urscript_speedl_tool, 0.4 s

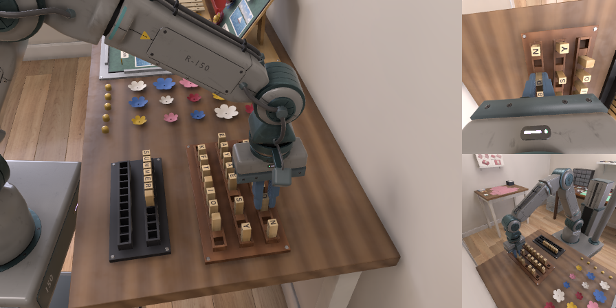R 74 568 498, 1 100 0, -98 0 -18, 13. Camera 611, 2 68 73, 100 -3 0

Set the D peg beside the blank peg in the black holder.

speedl(in_tool([0.001, 0.010, -0.098, 0.00, 0.00, 0.00]), a=5)
rq_move(255)
